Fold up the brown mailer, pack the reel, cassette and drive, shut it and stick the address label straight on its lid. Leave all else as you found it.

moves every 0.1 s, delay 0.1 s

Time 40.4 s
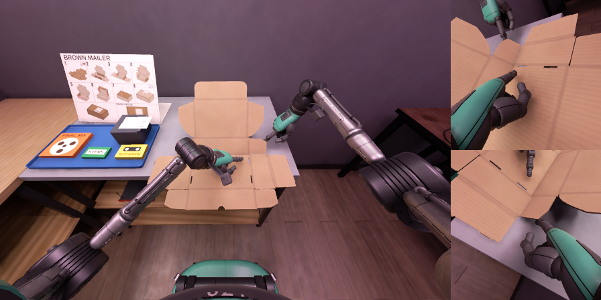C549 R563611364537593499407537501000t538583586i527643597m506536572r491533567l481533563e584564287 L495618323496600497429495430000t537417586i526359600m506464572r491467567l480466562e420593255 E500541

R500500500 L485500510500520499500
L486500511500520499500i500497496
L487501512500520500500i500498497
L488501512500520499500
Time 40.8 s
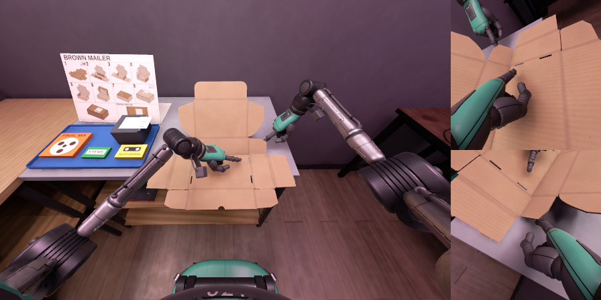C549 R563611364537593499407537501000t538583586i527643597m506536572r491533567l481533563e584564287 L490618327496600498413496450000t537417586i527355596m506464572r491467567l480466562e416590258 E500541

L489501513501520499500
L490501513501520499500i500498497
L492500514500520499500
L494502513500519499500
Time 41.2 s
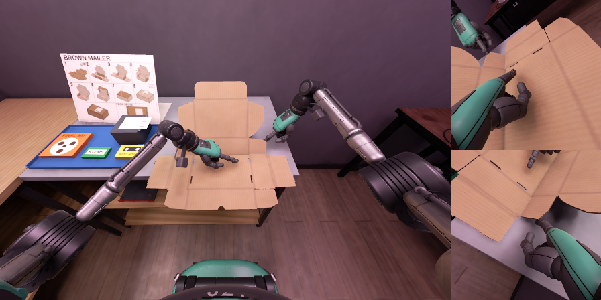C549 R563611364537593499407537501000t538583586i527643597m506536572r491533567l481533563e584564287 L485619332497600500403497477000t537417586i527356597m506464572r491467567l480466562e415586264 E500541

L496509508
L498516502500504500500
L500519499i501497496
L500518500
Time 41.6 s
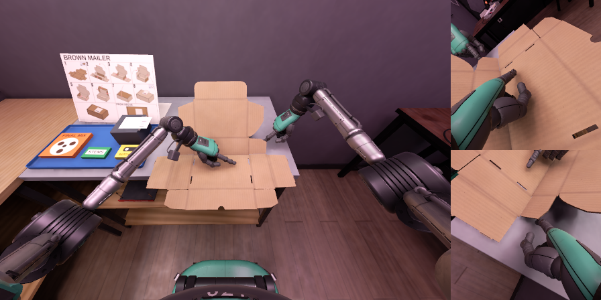C549 R563611364537593499407537501000t538583586i527643597m506536572r491533567l481533563e584563287 L484622336498600500400498494000t537417586i526356597m506464572r491467567l480466562e417584268 E500541

L500512500i501496495
Li501497495
Lt498501500i501497495m499499502
Lt498504502i500502503
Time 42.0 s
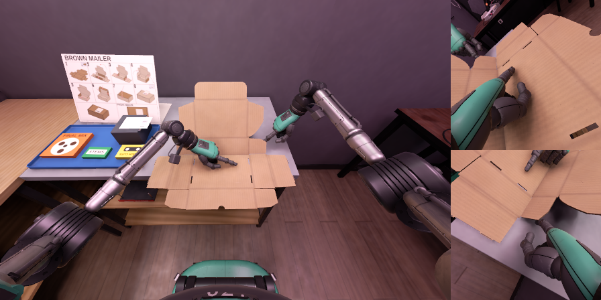C549 R563611364537593500407537501000t538583586i527643597m506536572r491533567l481533563e584564288 L484625337500600501400500494000t537417586i528351590m506465571r491467567l480466562e418585268 E500541

Lt499506504i499506508m499498503
Lt500508505m500498504
Lt500507504i499505505m500497504
R500500502 Lt500506503i498508508m501497504
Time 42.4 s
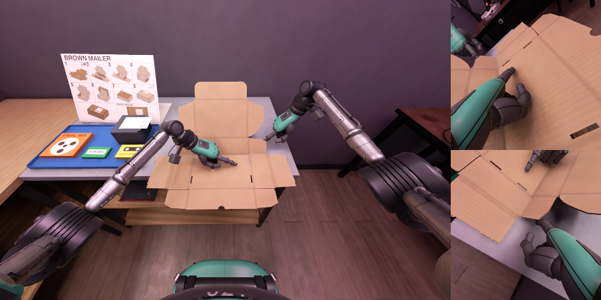C549 R563611364537593499407537501000t538583586i527643597m506536572r491533567l481533563e584564287 L484625337500600501400500494000t535419585i527353593m505464572r491467567l480466562e418585268 E500541

hold
hold
R499500499 Lt501494499i500503505m500502497
R497496488 Lt498490496m499504495
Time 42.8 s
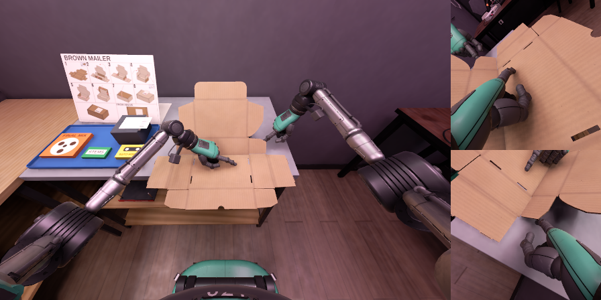C549 R563611364537593500407537501000t538583586i527643597m506536572r491533567l481533563e584564287 L484625337501600500400501494000t534422584i527355594m506463574r491467567l480466562e418585268 E500541

R495491475 Lt495489494
R495487465500503500500 Lt498496499i500506508m499503495
R496486462500506500500i501500501 Lt502502504i499509510m500502496
R491487463499508500500i502499502 Lt504505506i499508509m501500498
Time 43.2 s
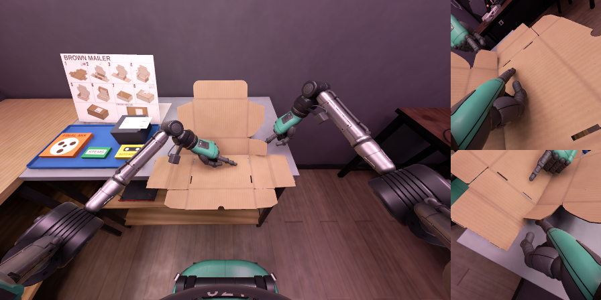C549 R562607353537593499407537504000t538583586i526643597m506536572r491533567l481533563e593569278 L484625337501600500400501494000t531412581i527354594m505466570r491467567l480466562e418585267 E500541

R484488465499509500500 Li500506507m501498502
R475492471499510500500i503500500 L498508499t502502502m501496504l501501500
R469496477499511500500i503502497 Lt501502501i500505506m501496505
R464501485499510500500i502503495 Lt500505502i501505505m501497505
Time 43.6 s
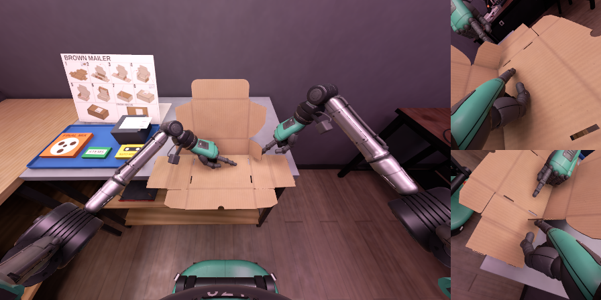C549 R556603341537593495408538515000t538583586i527642599m506536572r491533567l481533563e597572273 L484625336501600500400501494000t535416585i527354594m506465569r491467567l480466562e418585267 E500541

R464503492499508500500i501503495 Lt499507505i501504505m500497507
R467507502499507500500i499504495 Lt500508505i501505505m499498507l500499500
R471509509500506501500i497503496 Lt500507504i501507508m498498506
R481507509500504501500i496502499 Lt500506502m497500502
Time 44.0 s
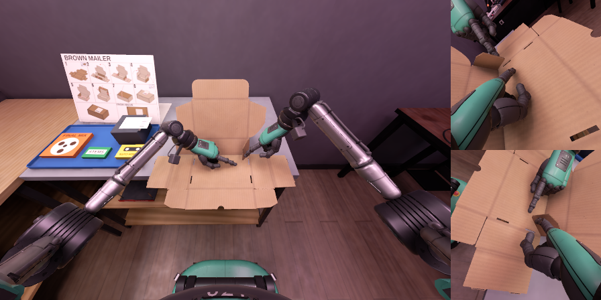C549 R541605337536593489411538527000t538583586i528645594m506536572r491533567l481533563e590576275 L484625337501600501400501494000t535420585i527355594m506463576r491467567l480467562e418585267 E500541

R495502502i496499502
R513495485501503503500i498497505
R527490468502505506500i501493509 Lt499492497i498503503m503502493
R531494457504507510500i504493507 Lt497489496i498504505
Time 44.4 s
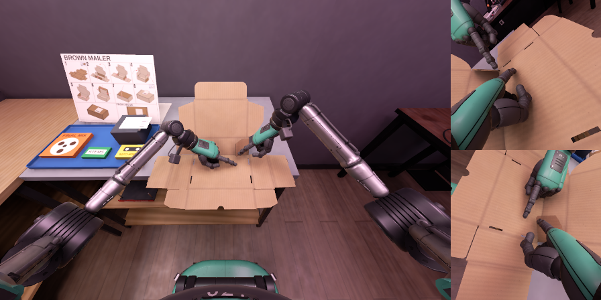C549 R539605336534593488412536530000t538583586i524645595m506536572r491533567l481533563e591577273 L485625336501600500400501494000t534423584i528355595m504463576r491467567l480466562e418585267 E500541

R527501453505508512500i503500500 Lt496489497i497506507m503501492
R521508454505508513500i501503496 Lt499496500i498508509m503501494
R516511457505508513500e539484430 Lt503502504i499509509m501501497
R512512461505507513500i500502498e531478434 Lt504505505i500510510m499502502
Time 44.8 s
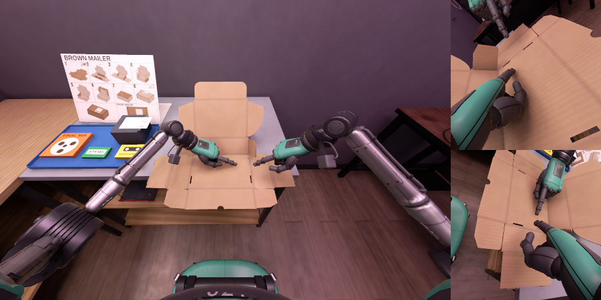C549 R550605318517598492411519542000t538583586i527642599m506536572r491533567l481533563e609578249 L484625336501600500400501494000t531412581i526354594m507464568r491467567l480466562e418585267 E500541

R509511466505506512500e523476439 Li502510510m497500506
R505512467506505511500e509484440 Lt502502502i503509509m497499508
R499516462506503511500i500501499e493497433 Lt500502500i503508508m497498508
R493520456506503511500i500502498 Lt500505503i502506507m498497507
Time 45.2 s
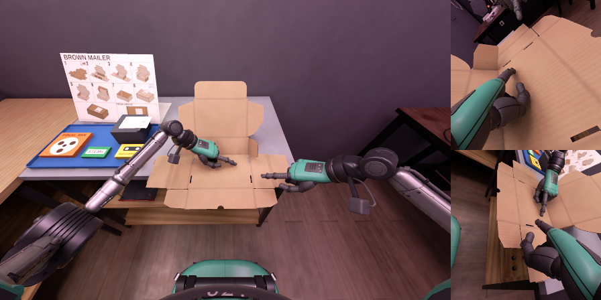C549 R553609301497600502414497551000t538583586i527644597m506536572r491533567l481533563e617569215 L484625336502600500400502494000t535416585i528355595m505466572r491467567l480466562e417585267 E500541

R486524456506503511500 Lt500508505i501504505m499496505
R479527459506503510500i500502498 Lt500508505i500504505m501495502
R471529467506503510500 Lt500508504i498503505m503496499
R465531474506504510500 Lt500505502i497503505m503498497
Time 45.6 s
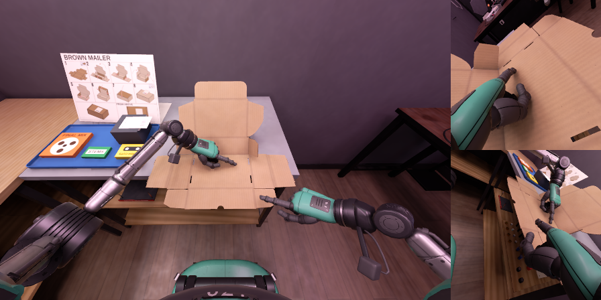C549 R547618286484598510417481553000t538583586i527645596m506536572r491533567l481533563e608570194 L484625337501600500400501493000t534420585i528355595m504463575r491467567l480466562e418585267 E500541

R462533481506507509500i500499501
R462533487505508507500i500498502
R467527506i500498502e469526498 Lt501493499i501497496m499505498
R473518523500502501500 Lt498490496i502497495m497506498
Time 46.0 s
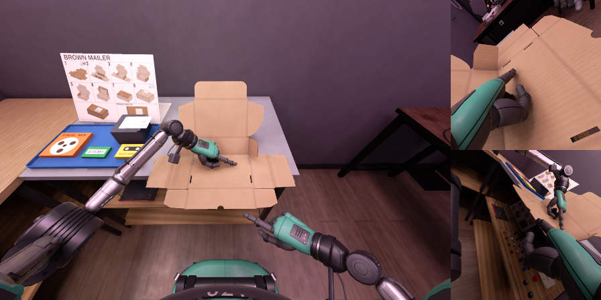C549 R532631277473594521425466557000t538583586i527645596m506536572r491533567l481533563e596572182 L484625336501600500400501494000t534422584i526355595m507461573r491467567l480466562e418585267 E500541

R483498526 Lt496489495i502497495m497506498
R492480516499500499500 Lt499496499i502497495m497505497
R498468511499500498500i498501499 Lt502502504m499503497
R500466512498501498500i495503497 Lt504505506i500497495m501499497
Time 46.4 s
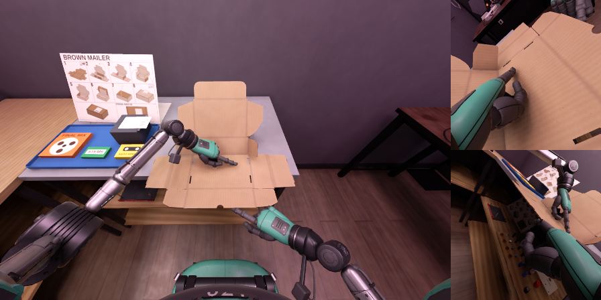C549 R524631285474594521426466558000t538583586i529641599m506536572r491533567l481533563e587583187 L484625337500600501400500494000t532412581i528352591m504468572r491467567l480466562e418584267 E500541

R501467517497502497500i493505494l500501500 Li499497495m503496500
R500470523495503495500i491506492l499501500 Lt502508506i499497495m503494502
R500473526492503492500i491506491e489529541 Lt501508506i499497495m503494502
R501475528489503489500i492507490e490531555 Lt500508506i500501502m501495503
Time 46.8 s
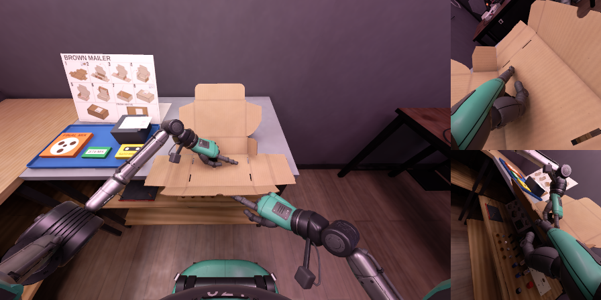C549 R524620290479596518425472560000t538583586i527642598m506536572r491533567l480534562e586588193 L484624337500600501400500494000t534414582i527350589m506465570r491467567l480466562e418584268 E500541

R502479528488504487500i495508489l501500500e491527564 Lt500508506i500503505m499496505
R501483526487505487500i499507492l502500500e492521567 Lt500508505i500504505m497499507
R501487524487505487500i502504496e490515567 Li500503504m497500505
R500490522487504487500i505501499
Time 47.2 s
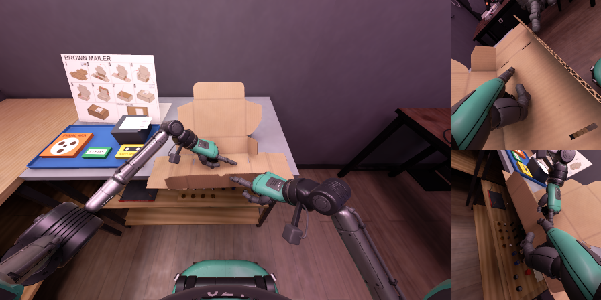C549 R525612301498600501425498566000t538583586i524646594m506536572r491533567l480534562e581600223 L484625337500600501400500493000t534421584i527353592m506462574r491467567l480466562e418585268 E500541

R499492520487503486500i506499501
R499495518488502487500i504500500 Lt501494500i500505506m501502497
R500498511492501491500i501500500 Lt499490497i500507508m502504495
R501500505496501496500i495502498 Lt497489496i500508509
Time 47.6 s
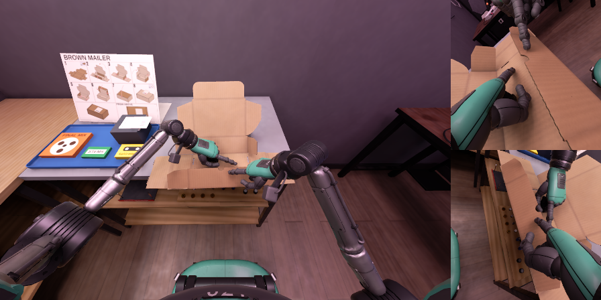C549 R525608307516598485428522566000t538583586i532645595m506536572r491533567l481534562e576600243 L484625337500600501400500494000t534420584i527354593m505463574r491467567l480466562e418585267 E500541

Ri490504495 Lt499495498i500510510m502503495
Ri490504495 Lt502502503i502510510m501501497
R502500500i490504494 Lt503504505i503510510m499499499
R510493491501497502500i490504494 Lt503504505i505508509m497497503
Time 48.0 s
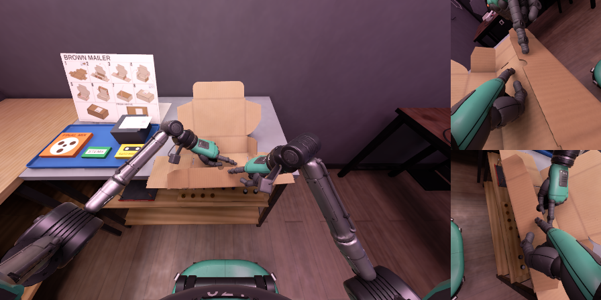C549 R525608307517597484428523565000t538583586i530646594m506536572r491533567l481534562e576600243 L484625336501600500400501494000t533413582i525355594m507467569r491467567l480466562e418585267 E500541

R518488480503492504500i491503494e526495478 Li507506508m497497505
R524495474505488506500i496503495e539489465 Lt501502501i507506507m497497506
R526505474505486507500i502502497 Lt500505503i505509509m499497506
R527513479504485507500i509501499 Lt500508506i503504505m501497507
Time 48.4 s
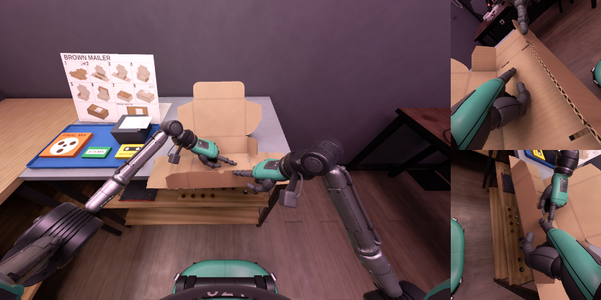C549 R530605301513599491421516558000t538583586i520650588m506536572r491533567l481534562e585598235 L484625337501600501400501493000t536416586i529354594m504465571r491467567l480466562e418585267 E500541

R528515486503485506500i510497505 Lt500509505i502498497m503498505
R532513495502484504500i509493510 Lt500508505i500496495m503501501
R536511503501484503500i503494509 Lt500506503i498496495m503503497
R539509511500483502500i497497504
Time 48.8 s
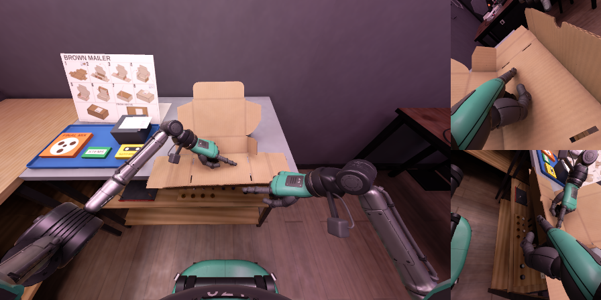C549 R544611295505600499407505537000t538583586i532647593m506536572r491533567l481534562e597592219 L484625337501600500400501493000t534421585i529353593m506463576r491467567l480466562e418585268 E500541

R540508517499483501500i495500501e514492516 Lt500494497i498501502m498502494
R540507523499483498500i496499501 Lt497491495i499503505m497501493
R538507526499485496500 Lt495489491i500503504m497500493
R525505530500490497500 Lt498495498i500501502m497499496
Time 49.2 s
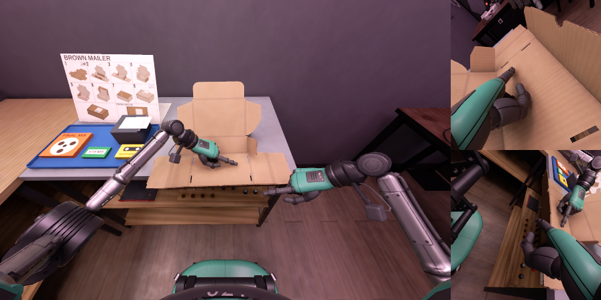C549 R558614301504600499402504517000t538583586i528645595m506536572r491533567l481534562e601589225 L484625337500600500400500494000t534417583i527353592m506465571r491467567l480466562e418584268 E500541

R508502533 Lt502502504i500502502m498499499
R496497534 Lt504505508m500499504
R492492533i499500500 Lt504505506i500499499m502499508
R486491530i498500500 Li501496494m503499508
